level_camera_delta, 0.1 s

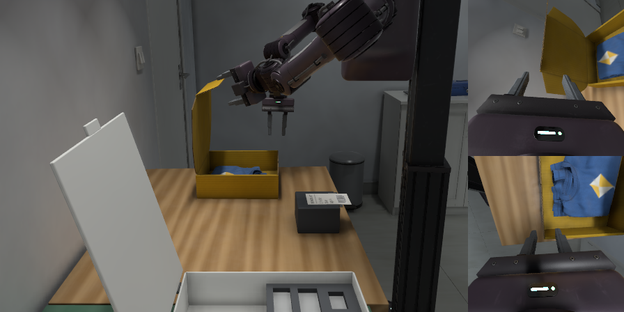R 140 393 1560, -6 99 -14, -100 -5 5, 37. L -26 197 1299, -62 27 74, 38 92 -2, 69. Base. Camera 554, -1 29 96, 100 3 0

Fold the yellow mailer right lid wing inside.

R497482514496500503500 L501500492499500493499 B500500500
